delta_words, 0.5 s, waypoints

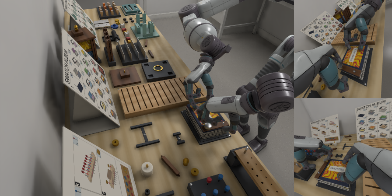R 217 578 600, 20 71 -68, -96 0 -29, 23, tips 24 27 153, 23 88 154, 9 54 91. L 239 576 480, -1 100 0, 88 1 -47, 35, tips 22 -20 140, 23 -98 141, 9 -54 92. Base. Camera 650, 0 67 74, 100 1 0

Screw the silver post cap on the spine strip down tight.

R left 1 down 4 tipaway 0 open 3t498498500i499502500m500500500 L right 25 down 1 near 11 tipaway 0 close 1t500500501i500502500m500499501 B500500500
